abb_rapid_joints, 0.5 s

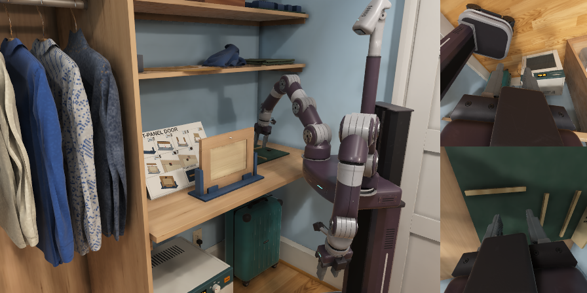R joints 75 44 -4 93 7 39 -124, 205 -657 958, 12 -12 -99, 67 -72 16, 49. L joints 54 31 38 99 21 30 22, 247 384 816, -2 -33 -94, 100 8 -5, 40. Torso joints 702. Base. Camera 720 1273 1514, -14 -95 -28, -99 14 -1
T_ROB_R: MoveAbsJ [74.9,44.4,-4.3,93.1,7.4,39.0,-123.6], vmax, fine, tool0;
T_ROB_R: g_MoveTo 48.5;
T_ROB_L: MoveAbsJ [54.1,30.6,38.4,99.5,20.6,29.7,21.7], vmax, fine, tool0;
T_ROB_L: g_MoveTo 39.7;
Set_torso [701.7];
Set_base [0.0,0.0,0.0];

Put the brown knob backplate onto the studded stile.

T_ROB_R: MoveAbsJ [75.1,43.9,-4.2,93.7,7.6,38.7,-123.8], vmax, fine, tool0;
T_ROB_L: MoveAbsJ [54.5,30.7,38.4,99.3,20.4,29.8,21.4], vmax, fine, tool0;
Set_base [29.1,-40.4,-9.5];
